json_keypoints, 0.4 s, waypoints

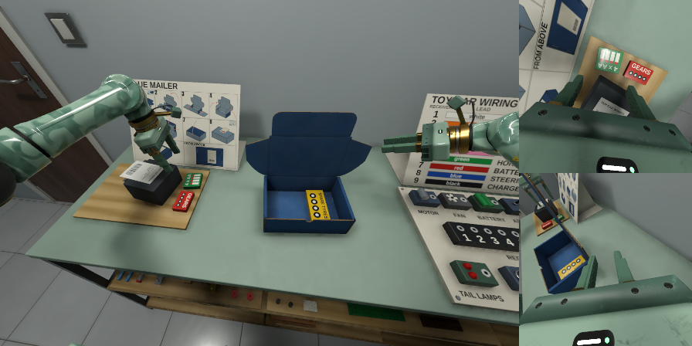R 645 -283 990, 36 79 -49, 91 -42 -1, 31. L 576 348 919, 4 -20 -98, -98 -20 0, 77. Base. Head 8 46. Camera 169 11 1319, 69 10 -72, 14 -99 0
{"right": {"points": [601.5, -378.2, 1048.6, 622.1, -272.2, 990.5, 668.2, -293.5, 990.1]}, "left": {"points": [572.1, 372.0, 1036.7, 528.6, 338.1, 919.5, 624.2, 357.1, 919.1]}, "base": [0.0, 0.0, 0.000], "head": [0.143, 0.798]}

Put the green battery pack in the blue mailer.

{"right": {"points": [601.7, -378.2, 1048.6, 622.2, -272.1, 990.4, 668.3, -293.5, 990.0]}, "left": {"points": [577.1, 337.0, 977.3, 533.7, 303.1, 860.1, 629.3, 322.1, 859.7]}}
